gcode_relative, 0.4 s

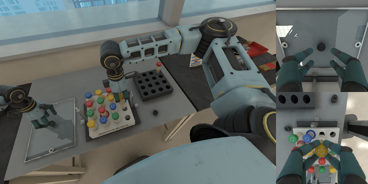R 410 -91 185, 0 0 -100, -99 13 0, 6, tips 20 -11 129, 19 10 130, -19 11 130, -19 -13 130. L 523 271 68, 0 0 -100, 99 -15 0, 43, tips 19 29 131, 19 -30 131, -19 -30 131, -19 30 131. Base. Camera 120 -33 609, 53 -27 -81, -45 -89 0

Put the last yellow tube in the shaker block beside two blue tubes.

T1 G91 G1 X-0.3 Y-6.8 Z-5.7 A0.0 B0.0 C0.0 S0.0
T2 G91 G1 X0.0 Y0.0 Z0.0 A0.0 B0.0 C0.0 S43.5
